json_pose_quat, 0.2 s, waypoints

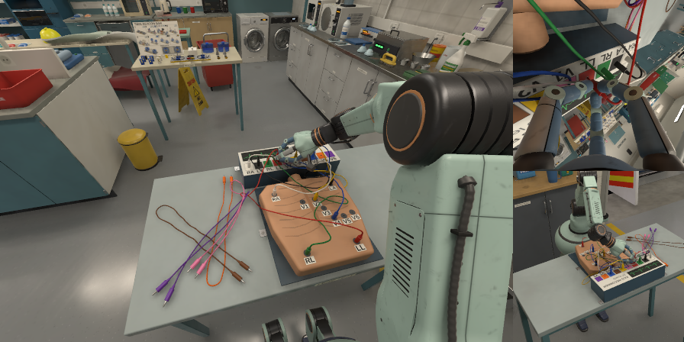R 561 -12 117, 38 63 -68, 33 59 74, 10, tips 0 -18 147, 11 1 145, -11 1 146. Base. Head -13 46. Camera 56 192 587, 68 -16 -72, -22 -97 0
{"arm": {"position": [0.561, -0.012, 0.117], "rotation": [0.108, 0.237, 0.884, 0.388], "gripper": 0.010, "thumb": [0.000, -0.018, 0.147], "index": [0.011, 0.001, 0.145], "middle": [-0.011, 0.001, 0.146]}, "base": [0.000, 0.000, 0.000], "head": [-0.225, 0.799]}

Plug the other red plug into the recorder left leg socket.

{"arm": {"position": [0.560, -0.013, 0.112], "gripper": 0.000, "thumb": [0.000, -0.019, 0.146], "index": [-0.006, -0.001, 0.137], "middle": [0.006, -0.001, 0.138]}, "head": [-0.223, 0.799]}
